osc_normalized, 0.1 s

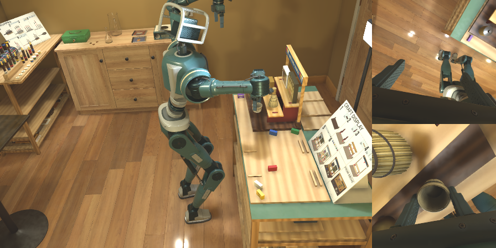R 414 -133 912, 0 0 -100, -68 -73 0, 57. L 333 334 1273, 0 0 -100, 0 -100 0, 110. Base. Camera -252 -1645 2014, 12 80 -59, 97 -21 -9

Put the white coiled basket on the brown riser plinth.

[0.001, 0.003, -0.024, -0.001, -0.001, -0.009, 0.04, 0.000, 0.000, 0.000, 0.000, 0.000, 0.000, -1.00, 0.000, 0.000, 0.000]
